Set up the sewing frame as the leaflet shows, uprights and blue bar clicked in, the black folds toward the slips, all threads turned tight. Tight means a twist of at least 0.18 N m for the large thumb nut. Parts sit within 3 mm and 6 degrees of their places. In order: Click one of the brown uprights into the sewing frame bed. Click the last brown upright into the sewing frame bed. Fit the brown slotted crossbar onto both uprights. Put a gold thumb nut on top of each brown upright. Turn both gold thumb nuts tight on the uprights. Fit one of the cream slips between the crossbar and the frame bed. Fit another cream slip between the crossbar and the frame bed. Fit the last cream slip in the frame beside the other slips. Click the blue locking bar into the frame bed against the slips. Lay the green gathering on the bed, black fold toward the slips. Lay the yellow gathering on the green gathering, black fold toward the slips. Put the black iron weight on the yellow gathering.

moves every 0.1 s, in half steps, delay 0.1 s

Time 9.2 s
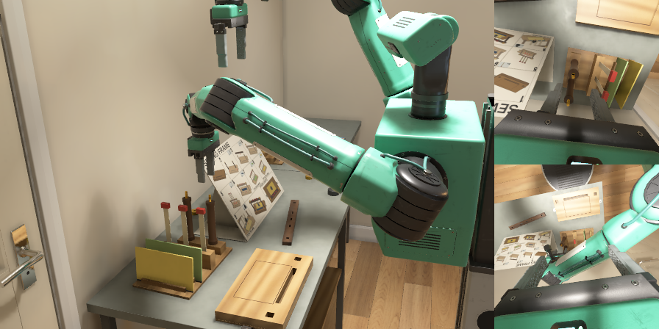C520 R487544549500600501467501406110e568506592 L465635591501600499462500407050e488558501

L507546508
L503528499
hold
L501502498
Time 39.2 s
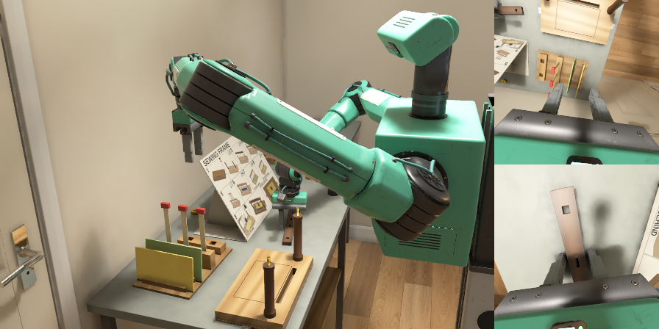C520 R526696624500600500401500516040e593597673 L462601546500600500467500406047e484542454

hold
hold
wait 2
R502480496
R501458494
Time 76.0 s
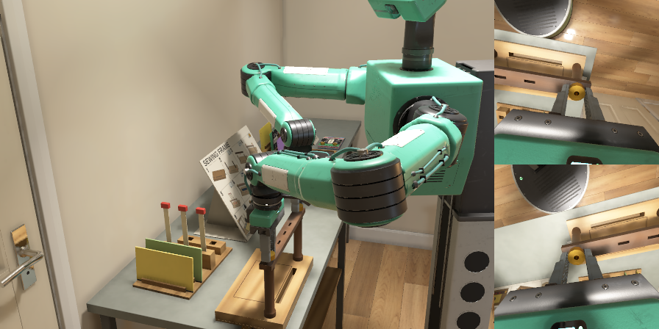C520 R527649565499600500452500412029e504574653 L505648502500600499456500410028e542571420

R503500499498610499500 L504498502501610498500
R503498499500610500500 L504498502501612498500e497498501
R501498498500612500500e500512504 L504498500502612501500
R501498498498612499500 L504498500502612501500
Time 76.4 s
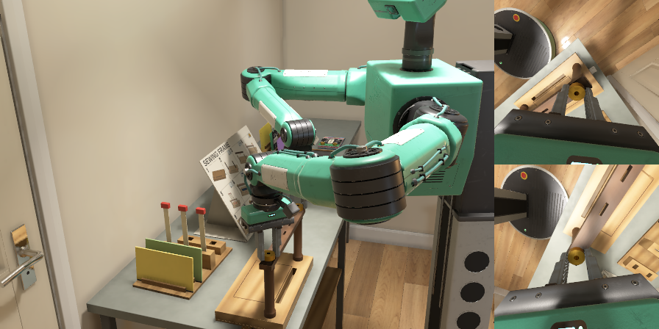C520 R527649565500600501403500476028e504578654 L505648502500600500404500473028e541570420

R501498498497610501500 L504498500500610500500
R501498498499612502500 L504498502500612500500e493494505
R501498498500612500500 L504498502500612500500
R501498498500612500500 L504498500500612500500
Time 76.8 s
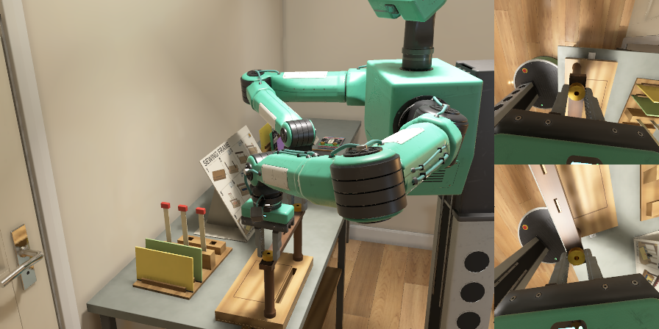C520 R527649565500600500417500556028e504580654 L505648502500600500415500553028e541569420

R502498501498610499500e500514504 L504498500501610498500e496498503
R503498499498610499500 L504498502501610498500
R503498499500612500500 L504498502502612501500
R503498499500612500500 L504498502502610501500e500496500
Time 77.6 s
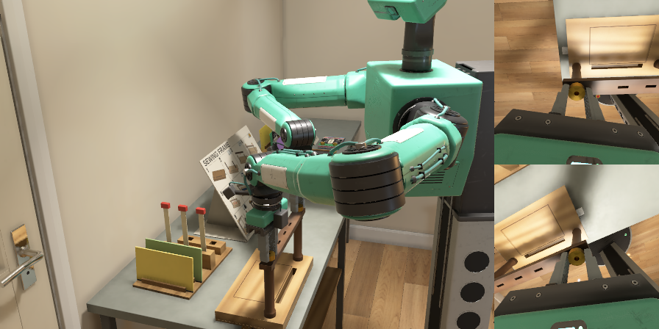C520 R527649565500600500563500577027e505588655 L505648502501600499560500580028e541568420

R503500499499436502500 L504498502500436500500
R504498502499396502500 L502500501500396500500e500502500
R501498503500388500500e498478499 L501498503500388500500
R501498503500390500500 L501496503498390499500
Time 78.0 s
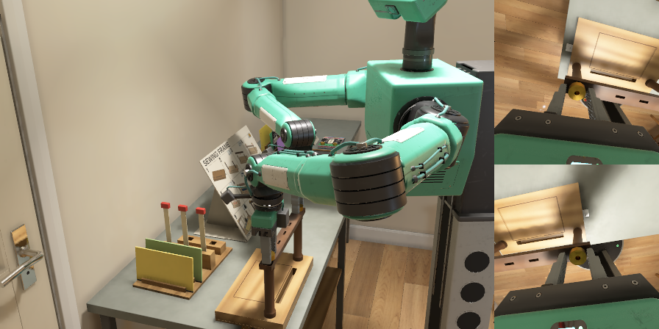C520 R527650565500600500523500597037e504587655 L505648502500600500519500598037e541568420

R504498502499388502500 L502498501498390499500
R504500502499388502500 L502500501498388499500
R502498501500390500500e499480497 L502498501500388500500e499502502
R502498501500388500500 L504498502499388502500
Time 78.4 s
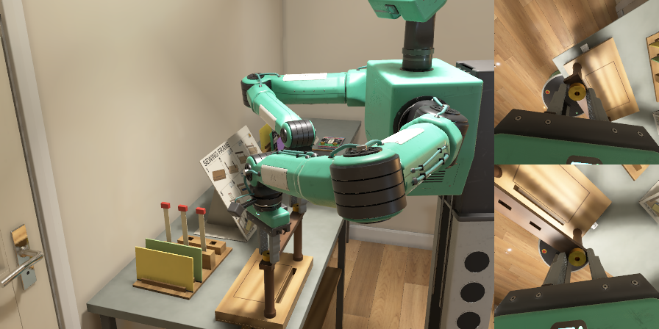C520 R527650565500600500443500582037e504583655 L505648502501600500440501580037e541569420

R503498504499388502500 L504498502497390501500
R503498504499390502500 L503498504498390499500e494502504
R501498503499390502500 L501498503500388500500
R502498501500388500500 L501496503500388500500e500500500
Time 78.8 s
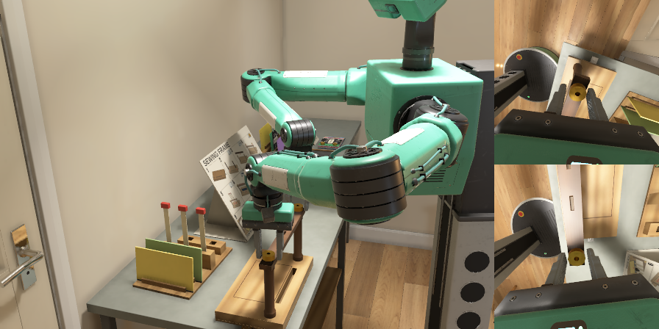C520 R527649565500600500401500513037e504579654 L505648502501600500400501509037e541569420

R504500502502390501500e499484493 L502498501498390499500
R502498501499390502500 L502498501498390499500
R502498501499388502500 L504498502500388500500e500500500
R503498504500388500500 L503498504500388500500
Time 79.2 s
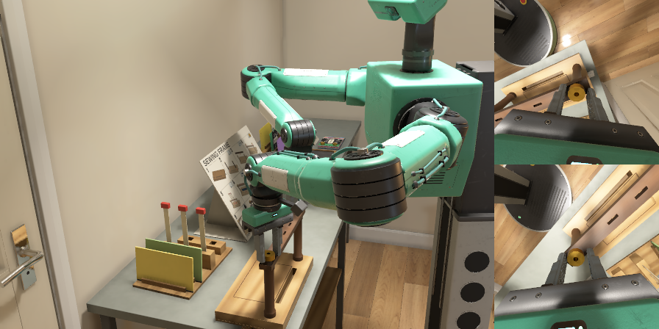C520 R527650565499600500431499427037e504576653 L505648502501600500434500425037e542570420

R503498504500390500500e501488498 L501496503498390499500
R501498503500388500500 L502498501498388499500
R502500501499390502500 L502498501498390499500
R502500501499390502500e500488496 L504500502500390500500e498504504
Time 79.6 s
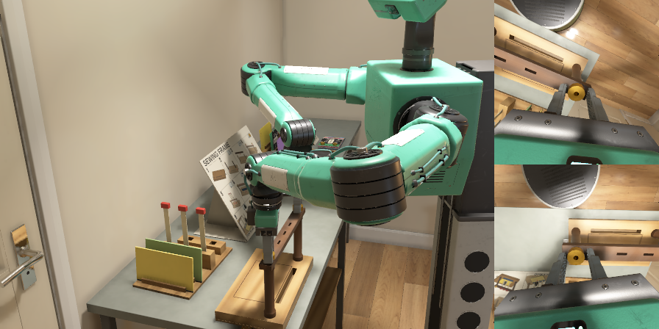C520 R527649565500600500498500400037e504574653 L505648502501600499501499400037e541570420

R502498501502390501500 L504498502499390502500
R504498502502388501500 L502498501497388501500
R504498502499390502500 L502498501498390499500e497504501
R501498503499390502500 L501498503500390500500
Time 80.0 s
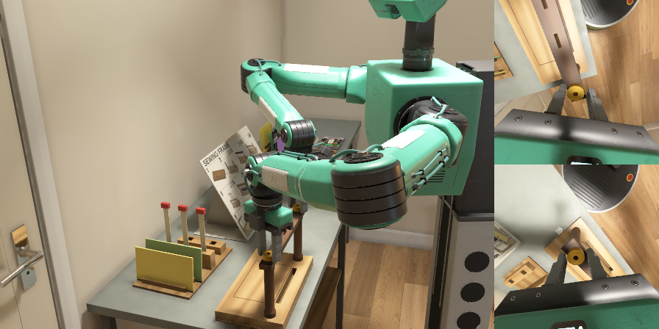C520 R527649565499600500572500431037e504571652 L505648502501600499575499434037e541571420

R501500503500404500487e501488498 L503498504500404500487
R504500502500482500500 L504498502500484500500e495494504
R502498501500566500500 L502498501500566500500
R502498501500604500500 L504498502500604500500
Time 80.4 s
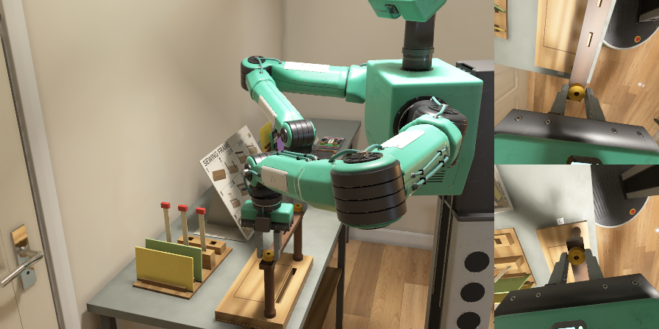C520 R527650565499600499588500452029e504569652 L505648502501600500590499456029e541571420

R502498501500612500500 L504498502502612501500
R504498502498610499500 L504498502502612501500e499496502
R504498502498610499500 L504498502500610500500
R504498500498612499500 L504498502500612500500
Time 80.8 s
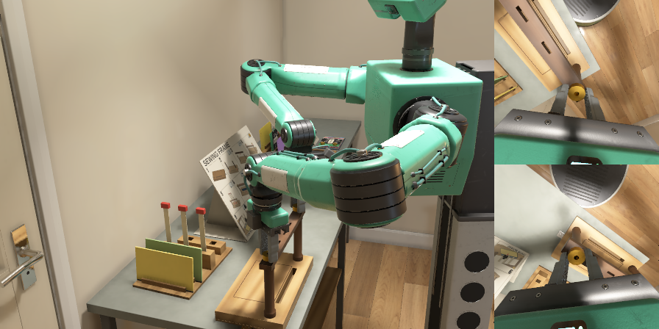C520 R527650565499600500533500406029e504572652 L505648502501600500536499407029e541571420

R503498499498610499500e501510507 L504498502502610501500e496494503
R503498499498610499500 L504498502502610501500
R503498499498610499500 L504498502502610501500
R504498497496612498500 L504498502503612499500
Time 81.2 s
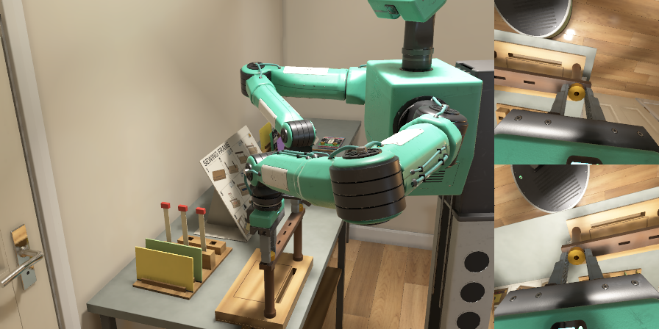C520 R527650565499600501453500412029e504574653 L505648502500600499456499410029e541570420

R504498497496612498500 L504498502501612498500e497494501
R504498497498610499500e501512503 L504498502500610500500
R502498496498612499500 L504498502502610501500
R502498496498612499500 L504498502503610499500
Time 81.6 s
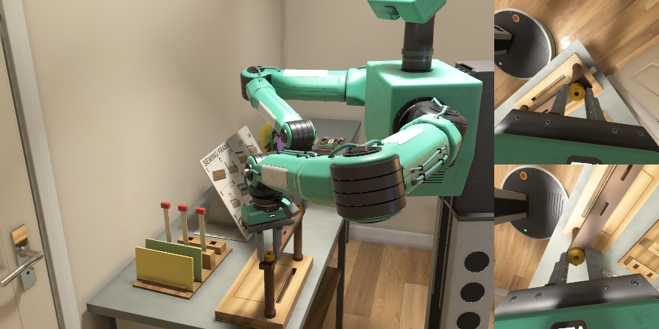C520 R527650565500600501403500476029e504577653 L505648502500600499404500472029e541569420

R502498496497612501500 L504498502501612498500e494498504
R502498496497610501500 L504498502500612500500
R499498497497610501500 L504498502502612501500
R499498497498612499500 L504498502503612499500e500496500
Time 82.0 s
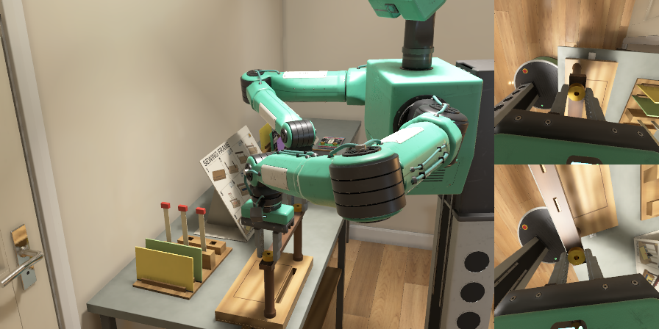C520 R527650565500600500423500564029e504581654 L505648502500600500421500562029e541569420

R499498497498612499500e502514505 L504498502500610500500
R499498497499610502500 L504498502500610500500
R499498497499612502500 L504498502502612501500
R498498499497610501500 L504498500503610499500e498498504
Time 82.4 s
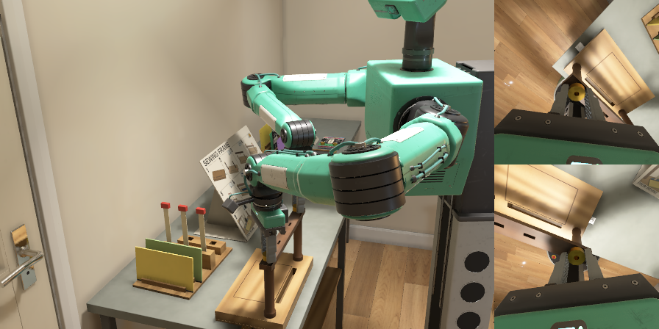C520 R528650565500600501486499599029e504583654 L505648502500600499482501598029e541568420

R498498499497612501500 L504498500501610498500
R498498499499610502500 L504498502500610500500
R498498499500594500510 L504498502503596499510e500498500
R500498500499518502507 L504498500501518498507
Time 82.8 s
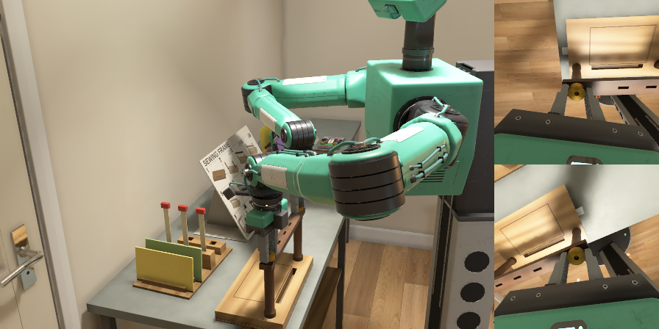C520 R527650565500600500563500578031e505588655 L505648502500600499560500580029e541568420

R501498503499444502500e500488500 L504498500500442500500
R503498504500444500500 L504498502500442500500
R504500502500478500500 L503498504500478500500
hold
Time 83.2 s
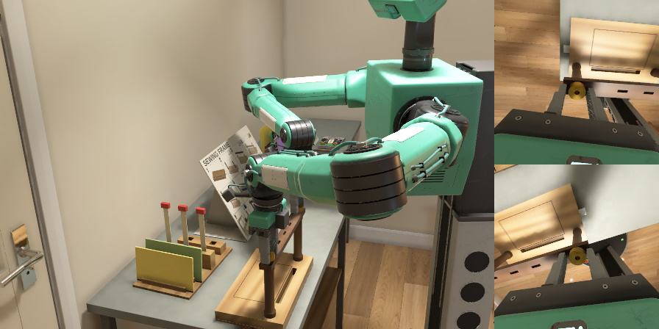C520 R527650565500600500545500589036e505587655 L505648502501600500542500591036e541568420

hold
hold
hold
R502498501500454500500 L502498501500454500500
R501498503500408500500e499482497 L502498501498406499500
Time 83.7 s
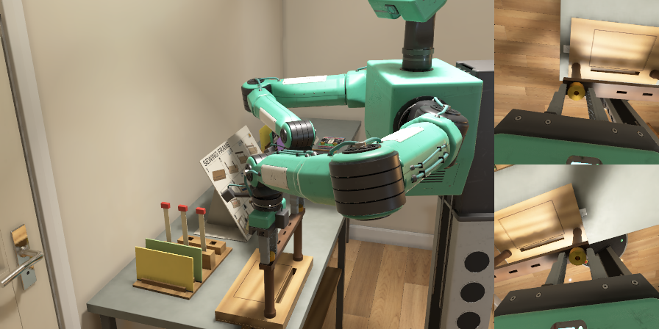C520 R527650565500600500545500589036e504587655 L505648502501600500541500591036e541568420

R501498503499392502500 L502498501498390499500
R504498502499388502500 L502498501498390499500e496498503
R504500502500388500500 L504498502500390500500
R502498501500388500500 L503498504499388502500
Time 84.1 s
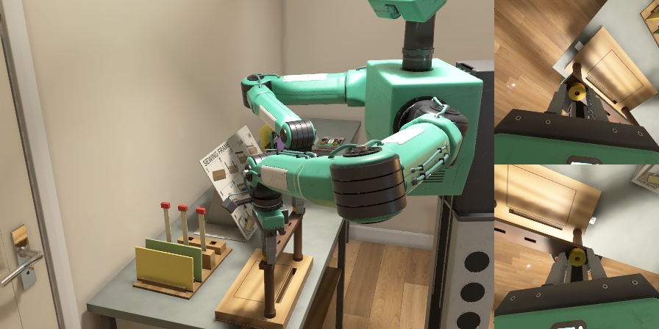C520 R527650565500600500461500592036e504583654 L505648502501600500458501591036e541569420

R502498501499388502500e498482499 L502498501497388501500e497502501
R503498504499390502500 L502498501498388499500
R503498504500390500500 L503498504498390499500e494500504
R502498501500390500500 L503498504498390499500
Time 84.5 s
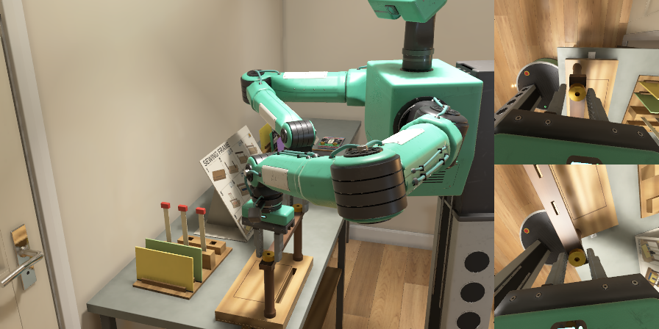C520 R527650565500600500406500534036e504579654 L505648502501600500404501530036e541569420

R502500501499388502500 L501498503500388500500
R501500503499390502500 L502498501500390500500e499500502
R501498503502390501500e499484497 L502498501498390499500
R504498502502388501500 L501498503498388499500
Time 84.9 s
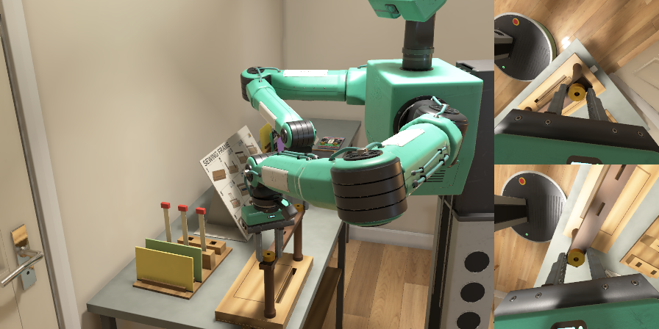C520 R527650565499600500407499462036e504578654 L505649502501600500409501459036e541570420

R504498502500390500500e500484496 L502498501498390499500
R502498501500390500500 L502498501499390502500
R502498501499388502500 L504498502499388502500
R504500502499388502500 L504498502498388499500e496500503
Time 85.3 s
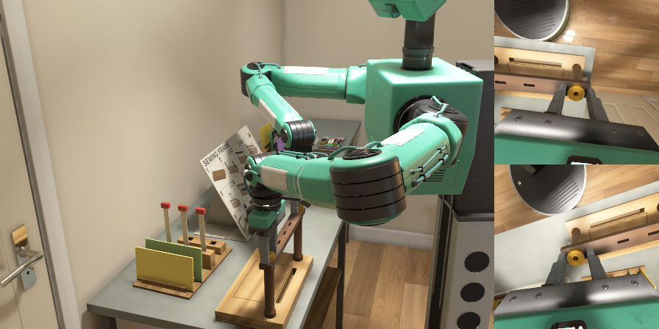C520 R527650565499600500476500403036e504574653 L505648502500600500480500402036e541571420

R503498504500390500500 L503496504498390499500
R501498503500390500500e502488496 L501498503500390500500
R502498501500390500500 L502498501500390500500
R502498501499388502500 L502498501498388499500e498502499
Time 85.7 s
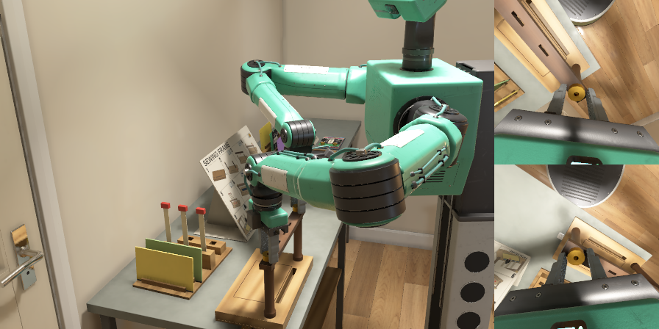C520 R527650565500600499547500412036e504572653 L505648502501600500550499414036e541571420

R504498502499388502500 L504498502497388501500
R503500504502404501487 L503498504499404502487
R501500503502482501500e499496497 L501498503500482500500e497498501
R502498501500566500500 L504498502500566500500
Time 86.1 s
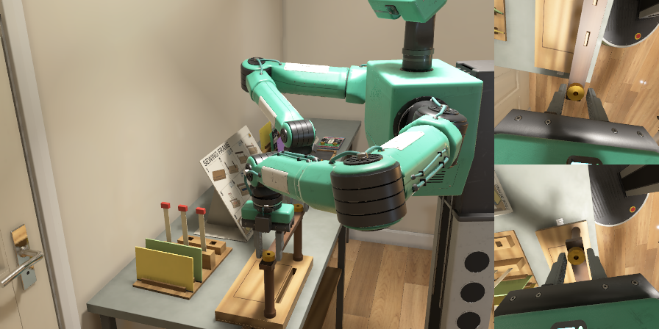C520 R527650565500600499596500472035e504570652 L505648502500600499597499476030e542572419

R502498501500604500500 L504498502500604500500
R502498501498612499500 L504498502500612500500e496494503
R502498501498610499500 L504498502500612500500
R502498501498612499500e501506503 L504498502500612500500
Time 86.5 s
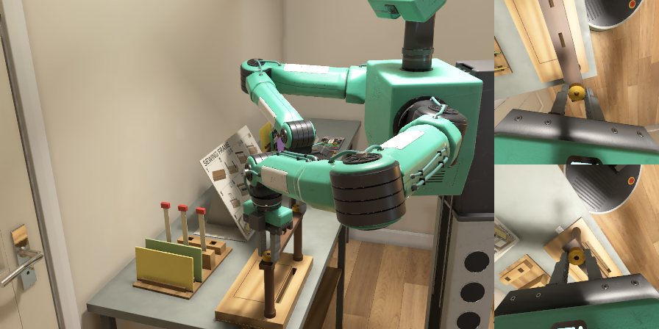C520 R527650565499600500561500421028e504572652 L505648502500600499564499423029e541571420

R503498499498612499500 L504498500501612498500
R503498499498610499500 L504498502501610498500
R503498499498610499500 L502498501500610500500e496496503
R503498499498612499500 L502498501502612501500
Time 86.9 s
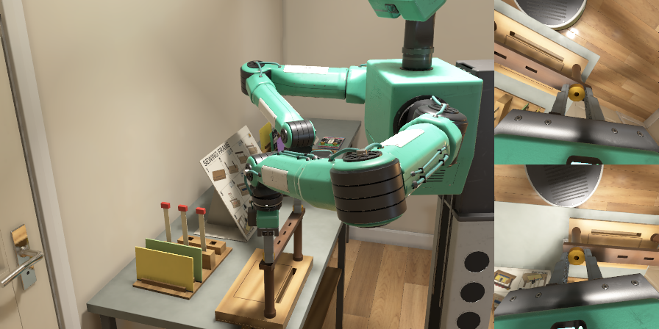C520 R527650565499600500482500402027e504573652 L505648502501600499486499401028e541571420

R503498499498612499500 L501498503502612501500e496494503
R503498499498610499500 L501498503502610501500
R504498497498610499500 L503498504502610501500
R502498496498612499500 L503498504503610499500e499500502
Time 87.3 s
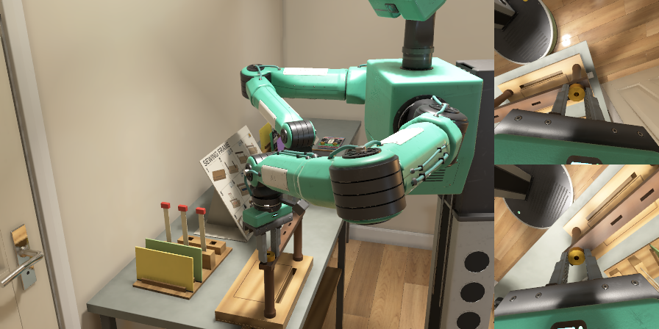C520 R527650565499600501415500447027e504576653 L505648502501600499417500444028e541570420

R502498496497612501500e500512504 L503498504503612499500
R502498496497610501500 L504498505503612499500
R501498498497612501500 L504498505503612499500
R501498498497614501500 L504498505503612499500e495496504
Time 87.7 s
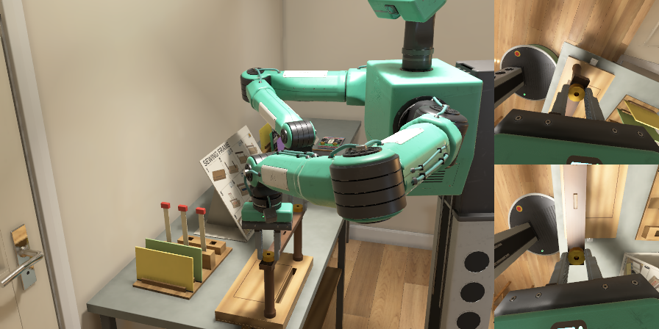C520 R527650565500600501404500527027e504579653 L505648502500600499403501524028e541569420

R499498497497612501500 L505498503503612499500
R499498497497612501500 L505498503503612499500
R499498497497612501500e500512504 L507498504501612498500e494498504
R499498497497612501500 L507498504500612500500e493494505
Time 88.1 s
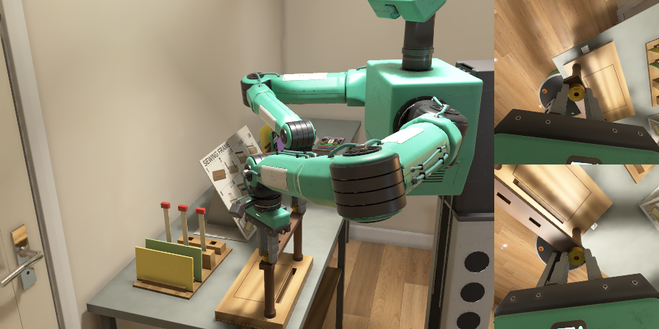C520 R527650565500600501456500590027e504583654 L504649502500600500453500588028e541569420

R498498499497612501500 L508498502503612499500e499496502
R498498499499612502500 L506498501503612499500e498498504
R498498499500612500500 L506498501501612498500
R498498499500596500510 L506500501501596498510
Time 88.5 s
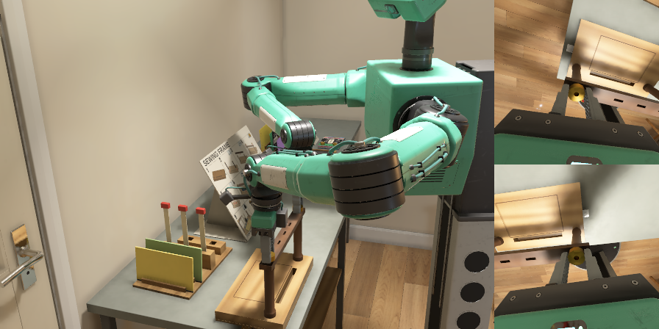C520 R527650565500600500547500588027e504587655 L504649502500600500544500590028e541568420

R500498500499518502509 L506498501501518498509
R500498500499436502500 L504498500500434500500e499498502
R501500503500398500500 L502498501500396500500
R503498504500388500500 L501498503498390499500
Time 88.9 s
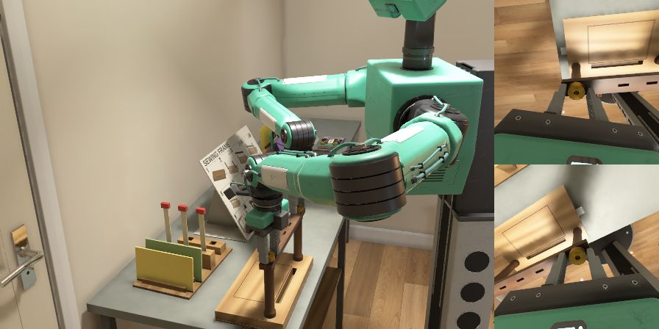C520 R527650564500600500543500590036e504586655 L505649502501600500539500592037e541568420

R503498504499388502500 L502498501498388499500e495502504
R504498502499390502500 L504498502498388499500
R504498502500388500500e498480499 L504498502500388500500
R502498501500388500500 L502498501499390502500
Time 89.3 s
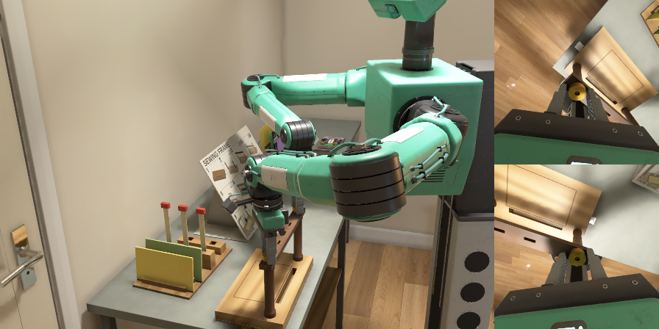C520 R527650565500600500472500596036e504584655 L505649502501600500467500595037e541569420

R502498501499388502500 L502498501497390501500e496502503
R503500504499390502500 L501498503498390499500
R503500504500390500500e497484496 L501498503498388499500e494498504
R502498501500390500500 L504498502500388500500
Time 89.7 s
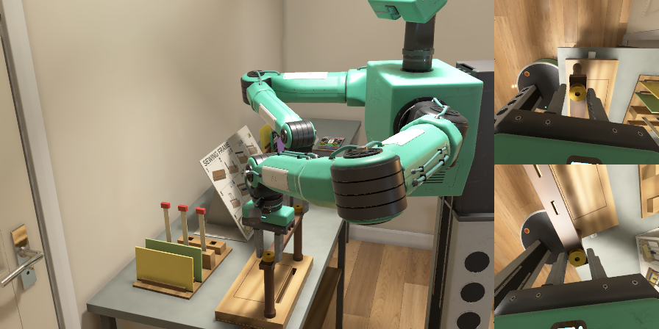C520 R527650565500600500410500543036e504581654 L505649502500600500408500540037e541570420

R502498501499390502500 L504498502500390500500
R502500501499390502500 L504498502498390499500e497504501
R501498503499390502500e501484498 L501498503498390499500
R501498503500390500500 L501498503500390500500
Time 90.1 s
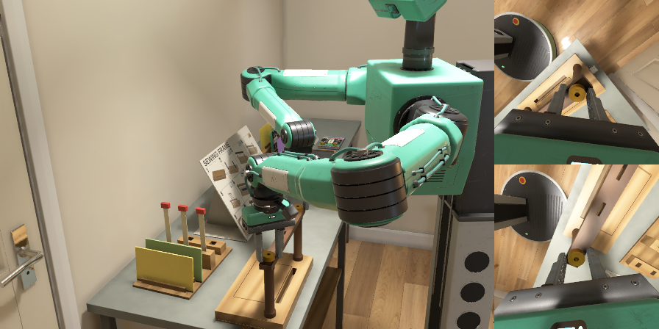C520 R527650565499600500408499461036e504578654 L505649502501600500409500458037e541570420

R504498502502390501500 L501496503500390500500e496498503
R504498502499390502500 L504498502498390499500
R502498501499390502500 L504500502498390499500
R501500503500390500500 L502500501498390499500e500506500
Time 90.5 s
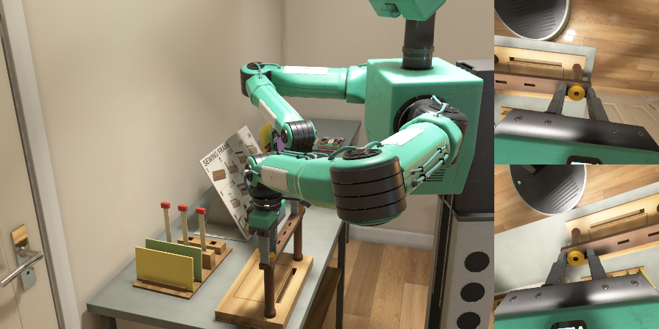C520 R527650565499600500467499406036e504574653 L505648502501600500470500405037e541570420

R501498503502388501500e500488500 L502496501499388502500
R504498502500388500500 L501496503499390502500
R504496500499390502500e500482496 L503498504498390499500
R502500501499390502500 L504500502498390499500
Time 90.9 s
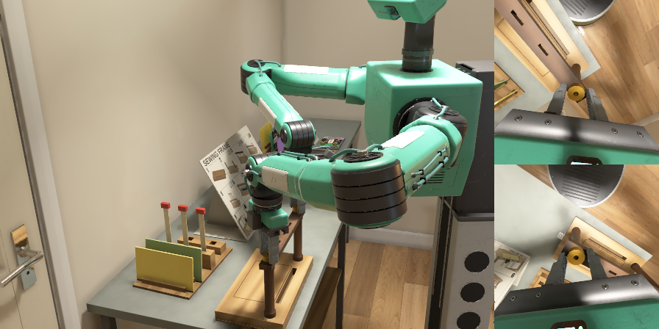C520 R527650565500600500548500412036e504572652 L505648502500600500551500414037e541571420

R501500503502390501500 L502498501499390502500
R504500502500404500487 L502498501500404500487e499500502
R502498501500482500500 L502498501500480500500
R501498503500564500500 L504498502500564500500
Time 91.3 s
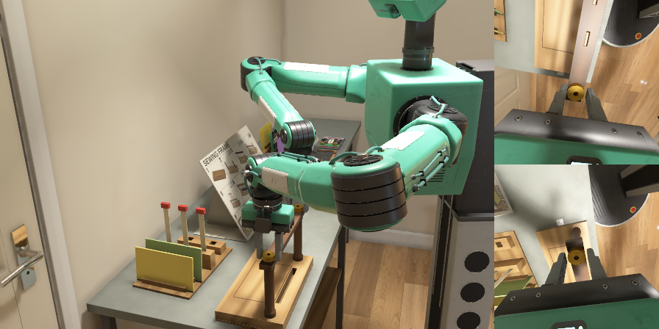C520 R527650565500600499596500473029e504570652 L505649502501600500597499477030e541571420

R504498502500604500500 L504498502500604500500
R504498502500602500500 L504498502500604500500e496496503
R504498502500564500500e500504504 L504498502500566500500
R504498502500524500500 L504498502500524500500
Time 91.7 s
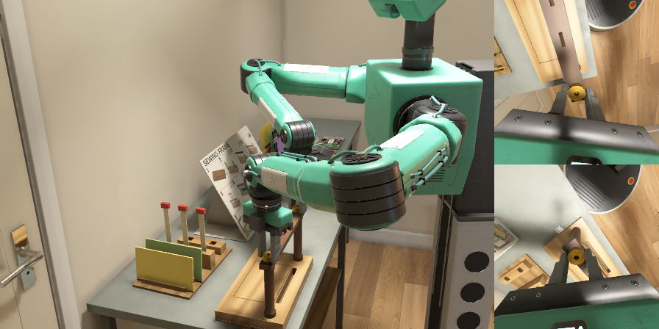C520 R527650565499600500563500422029e504572652 L505649502501600499566499425029e541571420

hold
hold
R504498502500546500500 L504498502500546500500
R504498502500592500500 L504498502502592501500
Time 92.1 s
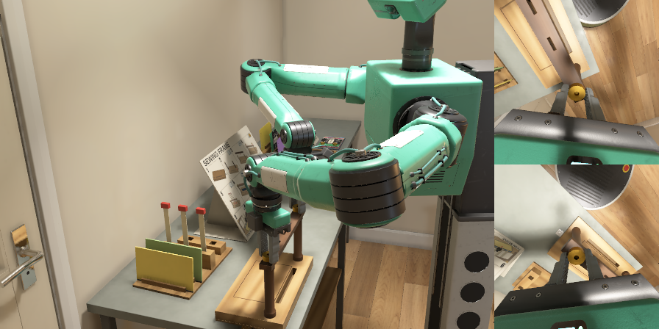C520 R527650565499600500554500416029e504571652 L505649502501600499557499418029e541571420

R504498500498608499500 L504498502502608501500e500498500
R504498500498610499500 L504498502500610500500
R504498500498612499500e500510500 L504498502500612500500e497494501
R504498500498612499500 L504498500501610498500
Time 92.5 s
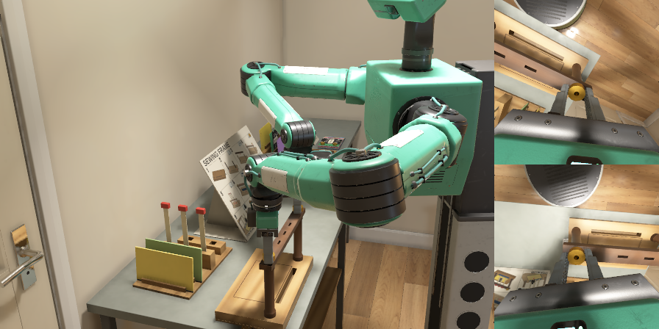C520 R527650565499600500472500404029e504574653 L505649502500600499475499403029e541571420

R504498497498612499500 L504498502501610498500
R504498497498612499500 L504498502503610499500e495492504
R504498497498612499500 L504498500502612501500
R502498496498612499500 L504498500502612501500
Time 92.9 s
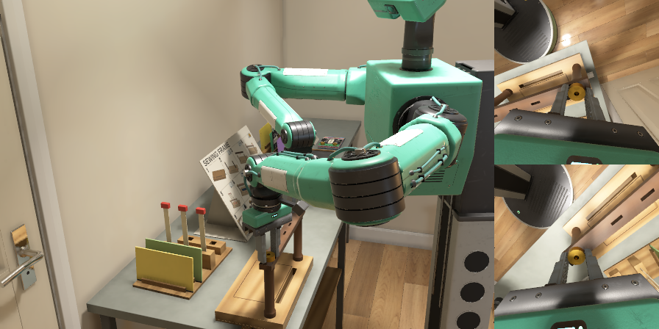C520 R527650565499600501410499456029e504577653 L505649502500600499412500453029e541569420

R502498496498612499500 L504498500500612500500
R502498496497612501500e504516506 L504498502500610500500e496496503
R500498496497612501500 L504498502501610498500
R500498496497612501500 L504498500500612500500
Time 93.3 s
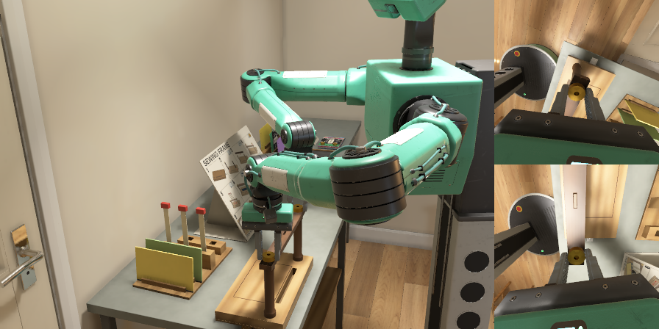C520 R527650565500600501404499527029e504580654 L505649502500600500403500524029e541569420

R500498496497612501500e502514505 L504498500502610501500e499494502
R499498497497612501500 L504498502501610498500
R499498497497614501500 L504498502500612500500
R499498497497612501500 L504498500502612501500e498498504
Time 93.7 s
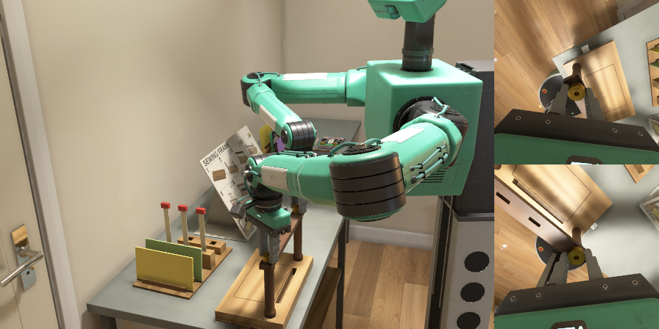C520 R528650565500600501466499594029e504584654 L505649502501600499462501593029e541569420

R498498499497610501500 L504498502503612499500
R498498499497610501500 L504498502501610498500
R498498499497614501500e504518506 L504498502500612500500e497496501
R497498501498596499510 L504498502502594501510
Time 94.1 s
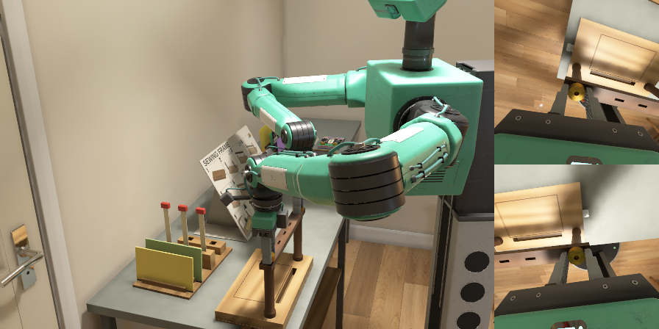C520 R528650565500600500537500593029e504587655 L505649502501600499534500594029e541568420

R497498501499518502507 L504498502501516498507
R500498500499436502500 L502496501500436500500e500500500
R502498501499396502500 L502498501500396500500
R503498504500390500500e499478497 L502498501500388500500
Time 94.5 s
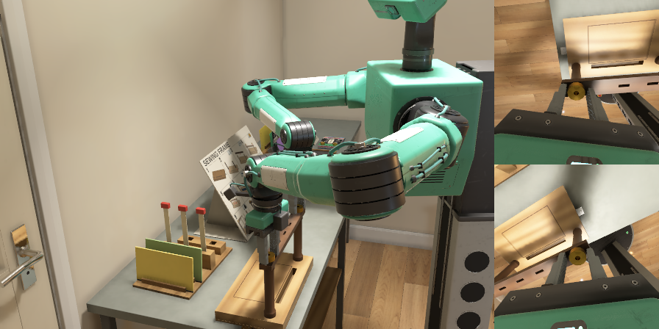C520 R527650565500600500551500586036e504588655 L505649502501600500549500587036e541568420

R503498504500390500500 L502498501498388499500
R502500501499390502500 L501498503498390499500
R502500501499388502500 L503498504498390499500e497502501
R502498501499388502500e499482497 L502498501497390501500
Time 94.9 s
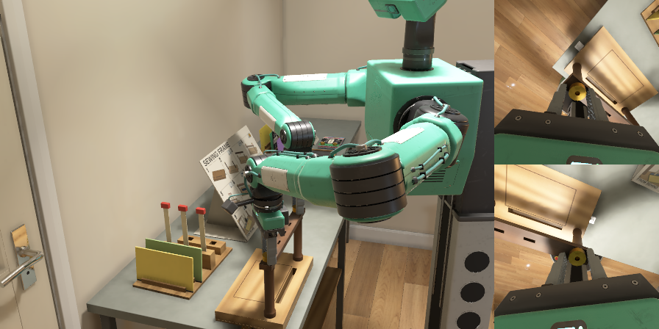C520 R527650565500600500471500596036e504584655 L505649502501600500468500595036e541569420

R504498502500390500500 L502498501497390501500
R503498504500390500500 L503498504500390500500
R501498503499390502500e498482499 L504498502500388500500e499504502
R502498501499390502500 L502498501498388499500
